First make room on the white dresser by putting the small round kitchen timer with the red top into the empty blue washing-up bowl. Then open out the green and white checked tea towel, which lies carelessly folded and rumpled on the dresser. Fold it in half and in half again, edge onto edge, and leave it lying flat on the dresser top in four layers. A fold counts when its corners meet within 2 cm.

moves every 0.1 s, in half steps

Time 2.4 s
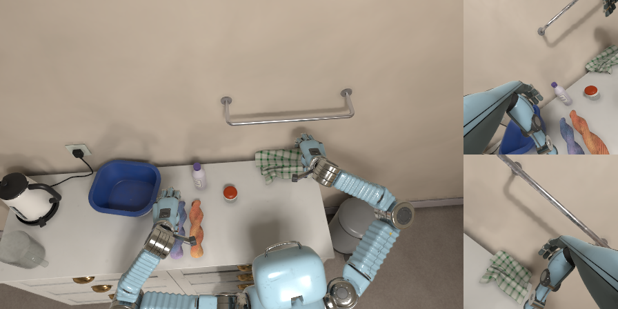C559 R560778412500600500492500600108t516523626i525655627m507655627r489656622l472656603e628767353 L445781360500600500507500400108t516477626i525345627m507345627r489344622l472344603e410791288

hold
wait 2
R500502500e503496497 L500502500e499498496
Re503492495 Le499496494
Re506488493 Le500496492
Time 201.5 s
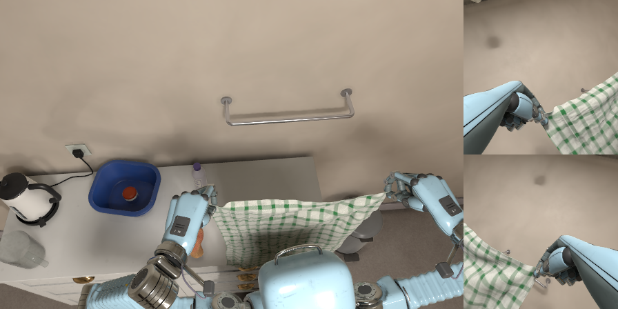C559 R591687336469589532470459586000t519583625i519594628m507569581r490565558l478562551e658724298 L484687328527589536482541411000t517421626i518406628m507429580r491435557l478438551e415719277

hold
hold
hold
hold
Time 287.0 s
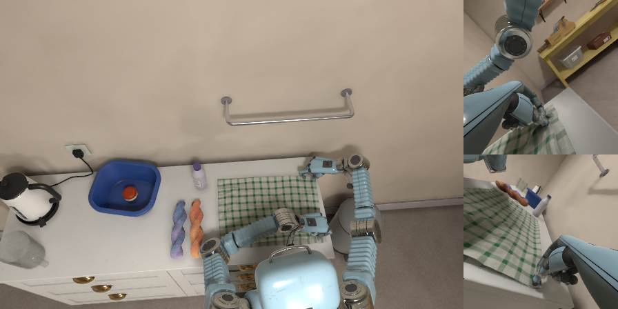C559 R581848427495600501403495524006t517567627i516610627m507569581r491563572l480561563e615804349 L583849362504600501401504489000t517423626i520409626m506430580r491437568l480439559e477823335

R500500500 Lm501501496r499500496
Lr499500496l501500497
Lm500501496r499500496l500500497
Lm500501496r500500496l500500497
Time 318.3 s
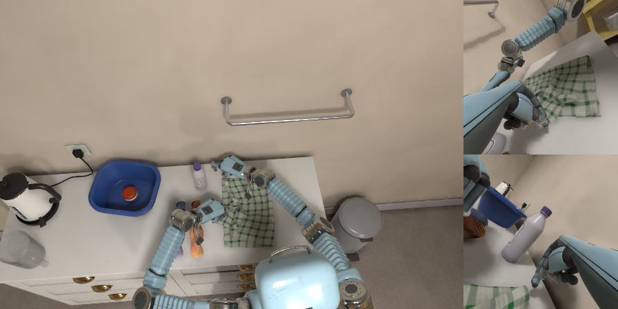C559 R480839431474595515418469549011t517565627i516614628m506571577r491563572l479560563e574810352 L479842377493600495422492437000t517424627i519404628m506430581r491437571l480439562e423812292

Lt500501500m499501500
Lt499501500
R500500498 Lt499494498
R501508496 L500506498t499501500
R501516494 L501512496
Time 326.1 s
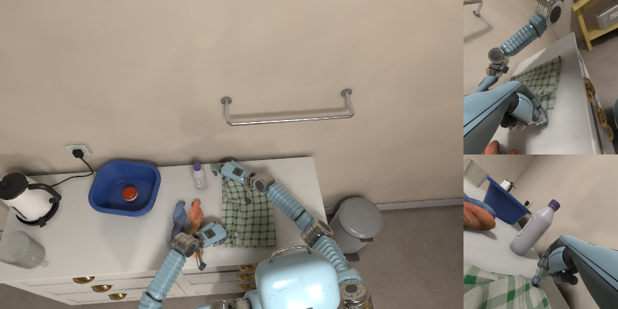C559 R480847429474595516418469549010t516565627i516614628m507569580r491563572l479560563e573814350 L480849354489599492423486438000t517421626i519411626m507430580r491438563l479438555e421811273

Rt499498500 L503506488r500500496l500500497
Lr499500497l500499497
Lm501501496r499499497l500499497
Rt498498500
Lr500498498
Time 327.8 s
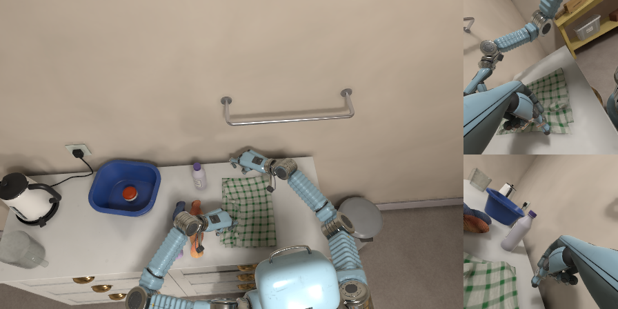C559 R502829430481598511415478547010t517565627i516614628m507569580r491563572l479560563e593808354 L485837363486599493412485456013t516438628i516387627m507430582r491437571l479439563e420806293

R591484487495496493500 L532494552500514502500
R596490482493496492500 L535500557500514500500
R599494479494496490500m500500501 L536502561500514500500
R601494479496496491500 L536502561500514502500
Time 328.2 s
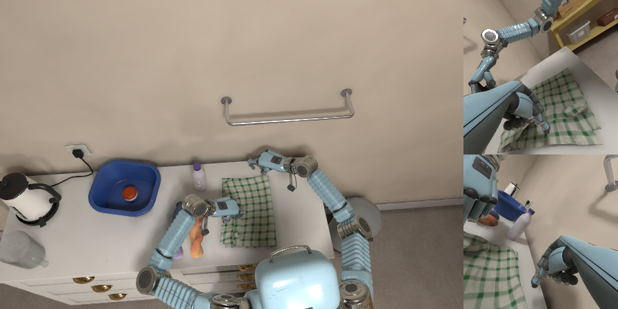C559 R525826426487599507412485546011t517564627i516614628m506569581r491563572l479560563e608806351 L493836376485599493407484467011t517436627i516387627m506430582r491437572l479439563e427807310

R595494480495496493500t499501500m501500501 L533504556502514502500
R586496480495496493500e558484480 L528508549502512500500
R570500478495496495500 L519516535502508500500
R552506479 L512526521
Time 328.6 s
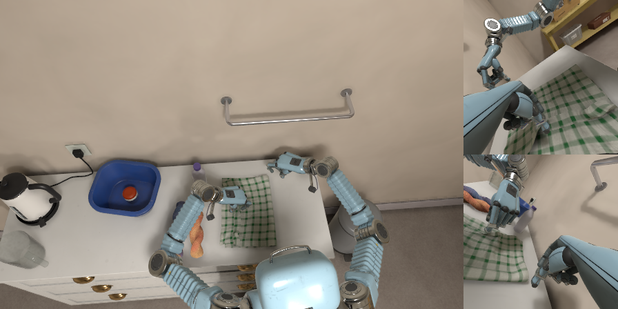C559 R544825421492600504411491544010t517565627i516614628m507569581r491563572l479560563e621804346 L499839387483598495404482476011t517436627i516387627m507430582r491437572l479439563e435807322

R537510479 L502532511
R529510482 L495530505
R519506486 L484520499
L475508494
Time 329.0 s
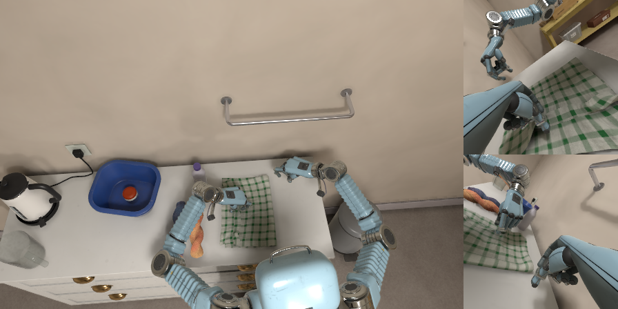C559 R550827417492600504410491544010t517565627i516614628m507569581r491563572l479560563e626806342 L498845389483598495405482476011t517436627i516387627m507430582r491437572l479439563e436809322

R500500498 L469500493
L468500495
L469502493
L467500493
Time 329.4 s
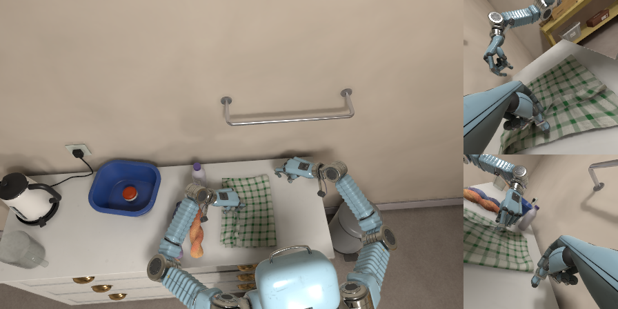C559 R550827417492600503410491544010t517565627i516614628m507569581r491563572l479560563e626806341 L491845387483598496405483476011t517436627i516387627m507430582r491437572l479439563e433809318

L467498493
L468500495
L471502494
L475500494
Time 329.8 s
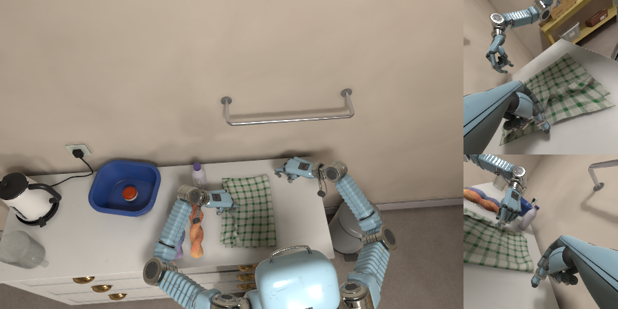C559 R550827417492600503410491544010t517565627i516614628m507569581r491563572l479560563e626806341 L484845386483599496405483476011t517436627i516387627m507430582r491437572l479439563e430808315

L484498497
L494500499
hold
hold
Rm500500501
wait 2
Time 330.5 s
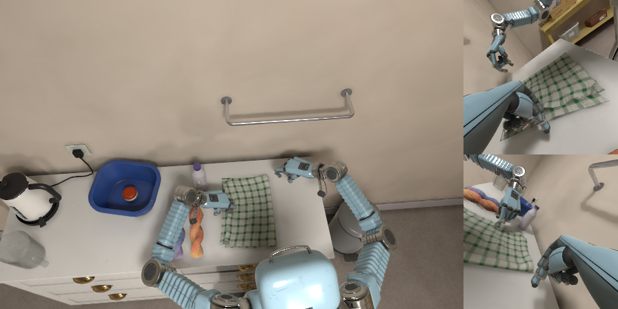C559 R550827417492600503410491544010t517565627i516614628m507569581r491563572l479560563e626806341 L482845386483598495405483476011t517436627i516387627m507430582r491437572l479439563e430807314

hold
hold
R487500501 L498494498
R472500506 L497486497
R448500511 L493476492
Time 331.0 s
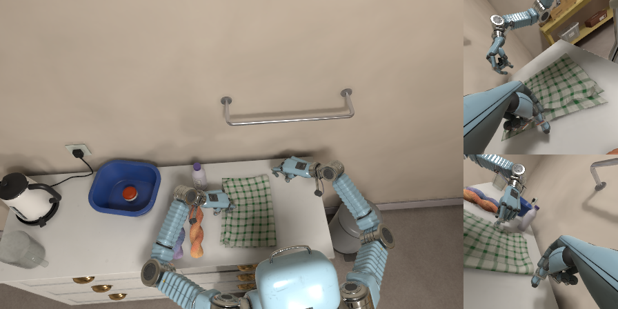C559 R546827418492600503410491544010t517565627i516614628m507569581r491563572l479560563e624806343 L481843385483598495405482476011t517436627i516387627m507430582r491437572l479439563e429807314

R427500515 L491470486
R413506516503502503500 L490476471500496500500
R405510514507506508500 L489486457498490500500
R401514511506508510500 L487492446498486500500
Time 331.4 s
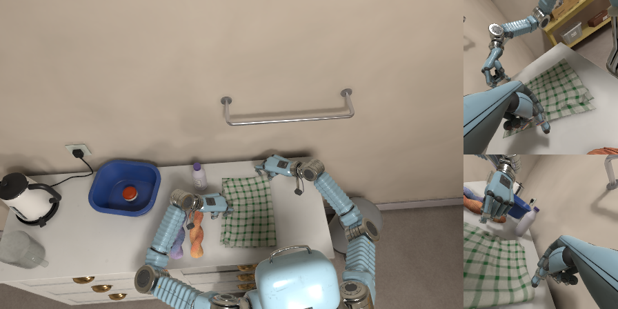C559 R526829422489599505412487545010t517565627i516614628m507569581r491563572l479560563e613807349 L479839378483598494406482471011t517436627i516387627m507430582r491437572l479439563e425805309

R401514511508508512500 L488496442500486500500
R401516513508508512500 L488498442500486500500
R403516513508508512500 L488500442498486498500
R408516510506506510500 L490500444498488498500
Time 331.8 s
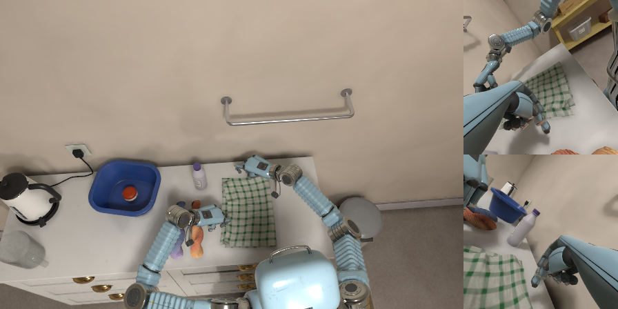C559 R507832425482598510415479549010t517565627i516614628m507569581r491563572l479560563e598812351 L477838367484598493409483462011t517436627i516387627m507430582r491437572l479439563e419803294

R412516507506506510500 L489502448500488500500
R425518504507506508500 L491504459500490500500
R438518501507506508500 L491506465498492500500
R445520498505506507500 L492508470498492500500
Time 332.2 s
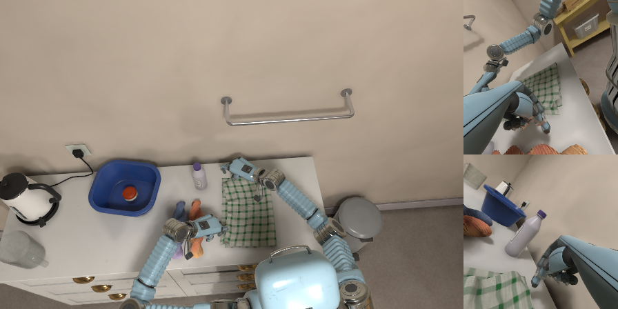C559 R488836426476596514419472552010t517565627i516614628m507569581r491563572l479560563e585814351 L474839356485599492413483454011t517436627i516387627m507430582r491437572l479439563e416801281

R447520497505504505500 L492508472500492500500
R458516497503504503500 L493506478500494500500
R470510497503504503500 L495504485
R486506497502502502500
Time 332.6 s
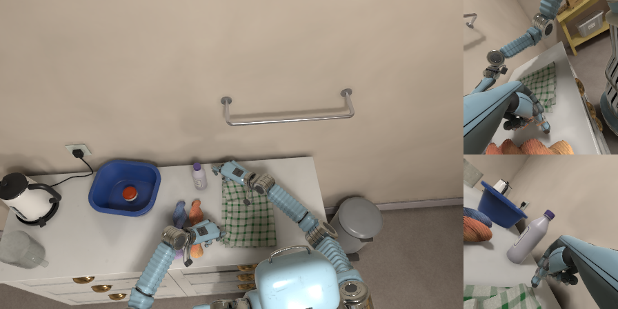C559 R480840425475595517421469553010t517565627i516614628m507569581r491563572l479560563e577816349 L473841352485599491415483451011t517436627i516387627m507430582r491437572l479439563e416801275

L500500498
L500500498
R500500500
hold
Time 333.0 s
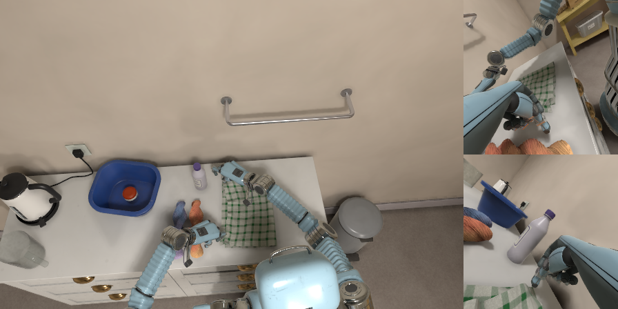C559 R480840425474595517421469553010t517565627i516614628m507569581r491563572l479560563e577816349 L473841352485599491414483451011t517436627i516387627m507430582r491437572l479439563e416801274

L502502500
L500508498
L499516496500498500500
L499522494
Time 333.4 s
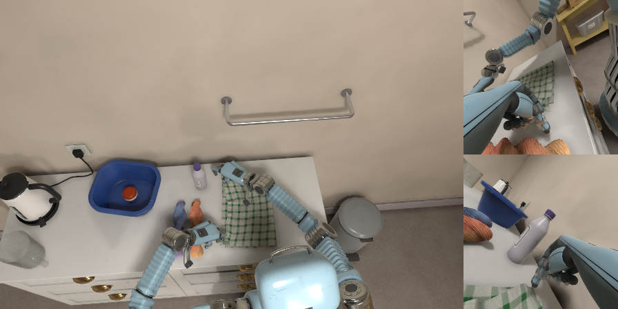C559 R480840425474595517421469553010t517565627i516614628m507569581r491563572l479560563e577816349 L473843351486599491415483451011t517436627i516387627m507430582r491437572l479439563e416801273

L499524494
L499522496
L500516498
L502508500
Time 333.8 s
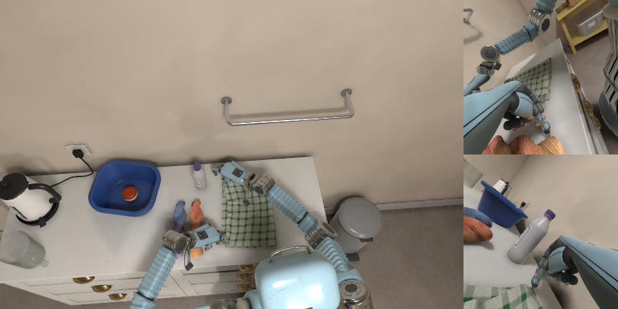C559 R480840425474595517421469553010t517565627i516614628m507569581r491563572l479560563e577816349 L473848351486599491415483450011t517436627i516387627m507430582r491437572l479439563e417803272

hold
L500500500
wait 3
L502502500
L506502499
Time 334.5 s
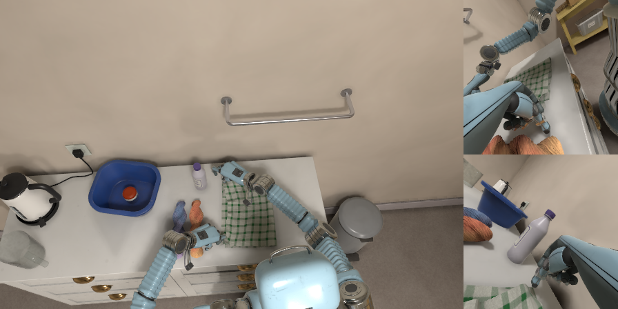C559 R480840425474595517421469553010t517565627i516614628m507569581r491563572l479560563e577816349 L473848351486599491415483450011t517436627i516387627m507430582r491437572l479439563e417804272

L511502498
L513502497
L513502497
L515502497i500498501
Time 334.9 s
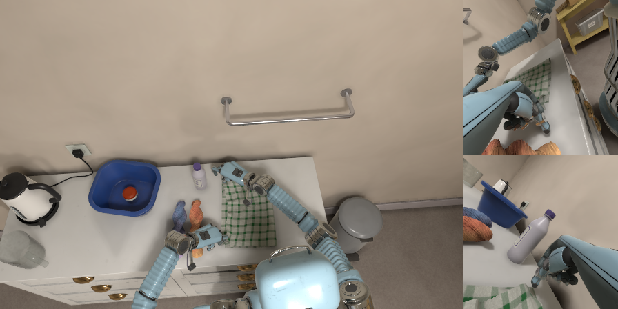C559 R480840425474595517421469553010t517565627i516614628m507569581r491563572l479560563e577816349 L475848351486599491415483450011t517436627i516388627m507430582r491437572l479439563e417804272

L515502497
L513502497
L513504497i499497501
hold
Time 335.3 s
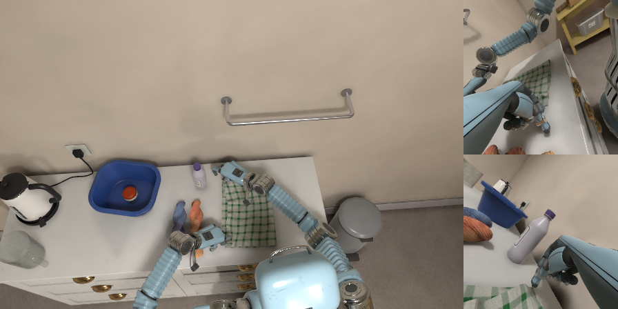C559 R480840425474595517421469553010t517565627i516614628m507569581r491563572l479560563e577816349 L478848350486599491415483450011t517436627i516388627m507430582r491437572l479439563e418805273

Rt500499500 Li499496501
hold
Li500495501
hold
R507504495
R512510490 Li499495501
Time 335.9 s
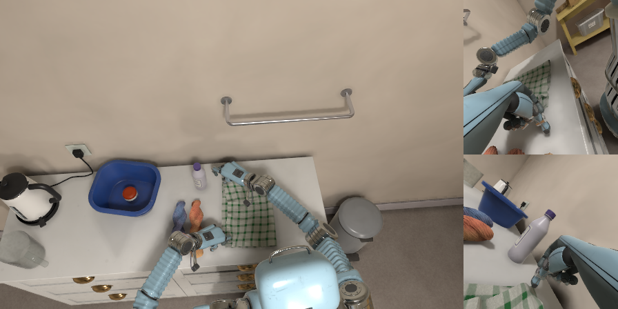C559 R481840425474595517421469553011t518564627i516614628m507569581r491563572l479560563e577816349 L478848350486599491415483450011t517436627i516388627m507430582r491437572l479439563e418805273

R512514490
R510516494 Li499495501
R504516499 L500504498
R499516506t499500500 Li500494501
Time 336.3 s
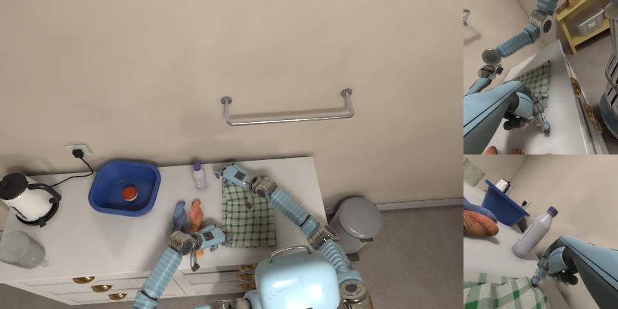C559 R482844424474595517421469553011t518564627i516614628m507569581r491563572l479560563e579819347 L478848350486599491415483450011t517436627i516387627m507430582r491437572l479439563e418805273

R494510509t498501500
R492502508
R490500508
R490500510
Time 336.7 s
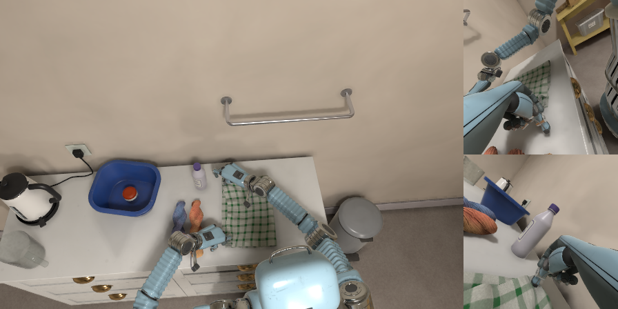C559 R480845426474595517421469553010t517565627i516614628m506569581r491563572l479560563e577817348 L478848350486599491415483450012t517436627i517386627m507430582r491437572l479439563e418805273

R490498508 Li499496501
R492498508
hold
R498500502
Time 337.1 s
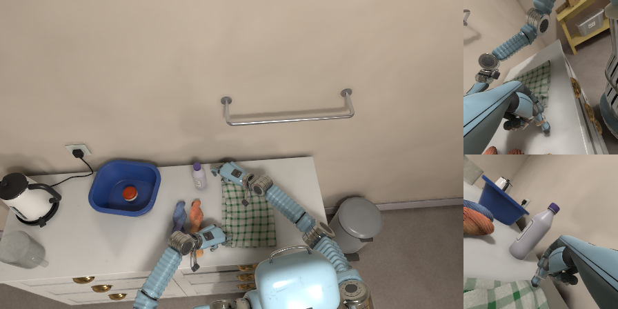C559 R479845427474595517421469553010t517565627i516614628m506569581r491563572l479560563e574815349 L478848350486599491415483450012t517436627i516386627m507430582r491437572l479439563e418805273

hold
hold
R500492500 L498494500
R502484500 L498484500500502502500
R506476501 L500472502i500500501
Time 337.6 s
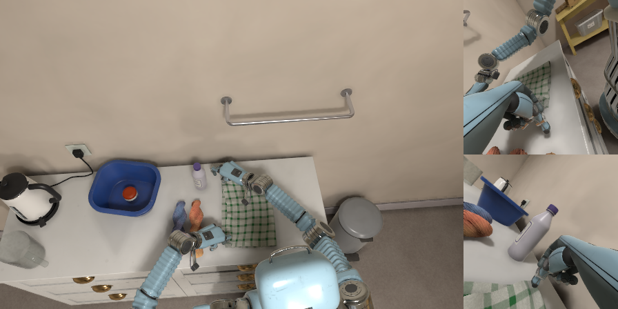C559 R479843427474595517421469553010t517565627i516614628m506569581r491563572l479560563e575815349 L478846350485598491414483451014t517436627i516383628m507430582r491437572l479439563e417804274

R511470505 L503464505500500502500i500503500
R524466511500498500500 L512462513500498500500i500504499
R535464516500496500500 L520464519500494500500
R545472518498492498500 L536480524500488498500
